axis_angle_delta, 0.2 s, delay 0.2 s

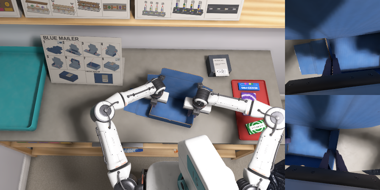R 438 -77 852, 0 -1 -100, -21 -98 1, 22. L 500 132 815, 1 3 -100, -20 -98 -3, 3. Base. Camera 8 183 2127, 39 1 -92, 4 -100 1

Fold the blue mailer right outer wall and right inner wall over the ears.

right position: 0.0 -0.7 -1.6; rotation: 0.66 0.68 0.31 0.7; gripper: 0.8
left position: 0.0 0.2 -1.4; rotation: 1.00 0.00 -0.05 3.0; gripper: 0.0
base: 0.0 0.0 0.0
